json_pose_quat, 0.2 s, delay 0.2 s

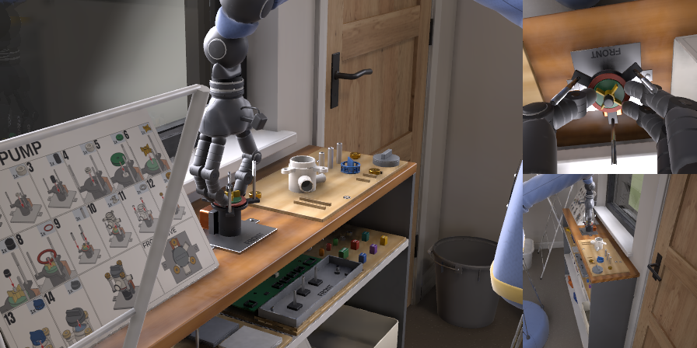R 641 209 952, 0 -1 -100, 14 99 -1, 35, tips 0 -29 176, 15 28 178, -15 29 178. Camera -175 1274 1427, 54 -78 -32, -82 -57 0
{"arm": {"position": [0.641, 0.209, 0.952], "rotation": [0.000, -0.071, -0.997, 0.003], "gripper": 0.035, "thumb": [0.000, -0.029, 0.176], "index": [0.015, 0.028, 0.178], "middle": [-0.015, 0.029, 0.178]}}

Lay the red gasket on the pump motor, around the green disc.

{"arm": {"position": [0.641, 0.209, 0.951], "gripper": 0.040, "thumb": [0.000, -0.033, 0.176], "index": [0.015, 0.032, 0.178], "middle": [-0.015, 0.032, 0.178]}}
